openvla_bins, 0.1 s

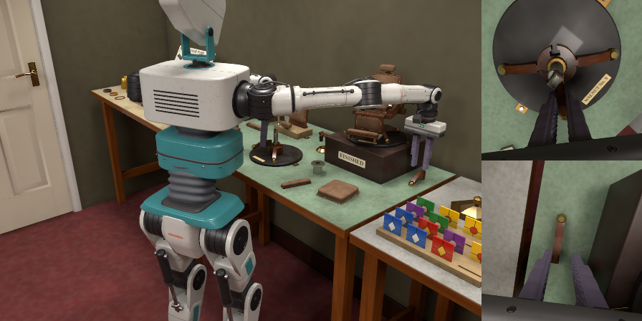R 642 14 1642, 3 92 40, -64 -28 71, 32. L 94 -73 1904, -5 91 41, -15 40 -90, 13. Base. Camera 753, -4 -92 -40

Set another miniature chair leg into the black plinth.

128 128 128 128 128 128 64 128 130 129 128 128 128 1 128 128 128
